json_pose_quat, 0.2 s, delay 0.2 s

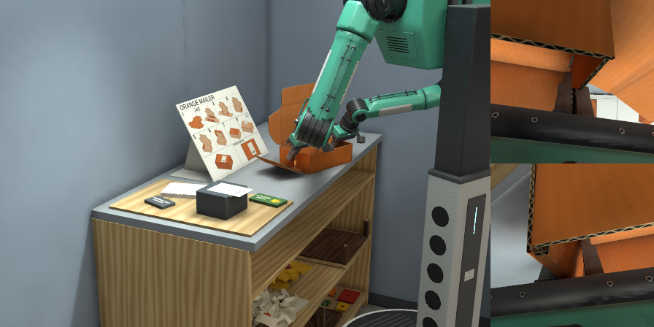R 498 -27 33, 53 7 -84, -9 100 2, 23. L 484 195 45, 58 9 -81, -14 99 1, 2. Base. Camera -1298 1628 730, 79 -54 -30, -57 -82 0
{"right": {"position": [0.498, -0.027, 0.033], "rotation": [0.279, -0.042, 0.959, 0.023], "gripper": 0.023}, "left": {"position": [0.484, 0.195, 0.045], "rotation": [0.308, -0.064, 0.949, 0.027], "gripper": 0.002}, "base": [0.000, 0.000, 0.000]}

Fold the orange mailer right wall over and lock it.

{"right": {"position": [0.499, -0.031, 0.029], "rotation": [0.276, -0.041, 0.960, 0.011], "gripper": 0.010}, "left": {"position": [0.484, 0.195, 0.043], "rotation": [0.305, -0.064, 0.950, 0.030], "gripper": 0.000}}
